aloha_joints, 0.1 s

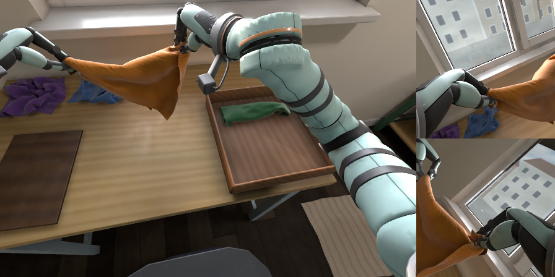R joints 65 38 -25 126 52 -88 65, 563 -38 281, 56 31 -77, 67 39 64, 0, tips 13 29 106, 20 41 105, 2 41 107. L joints 92 93 -71 128 57 -40 104, 557 182 253, 33 -50 -80, -93 0 -38, 0, tips 13 -35 105, 20 -42 105, 4 -38 105. Torso joints 153. Base. Camera 200 -15 491, 53 -14 -84, -18 -98 5
[1.610, 1.620, -1.247, 2.239, 0.994, -0.698, 1.816, 0.00, 0.013, -0.035, 0.105, 0.020, -0.042, 0.105, 0.004, -0.038, 0.105, 1.135, 0.656, -0.434, 2.193, 0.904, -1.529, 1.126, 0.00, 0.013, 0.029, 0.106, 0.020, 0.041, 0.105, 0.002, 0.041, 0.107, 0.153, 0.000, 0.000, 0.000]

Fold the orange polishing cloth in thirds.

[1.714, 1.635, -1.231, 2.259, 1.112, -0.807, 1.696, 0.01, 0.014, -0.051, 0.099, 0.017, -0.032, 0.102, 0.004, -0.034, 0.103, 1.108, 0.640, -0.449, 2.180, 0.904, -1.525, 1.139, 0.00, 0.014, 0.047, 0.100, 0.017, 0.032, 0.102, 0.004, 0.034, 0.103, 0.153, 0.000, 0.000, 0.000]
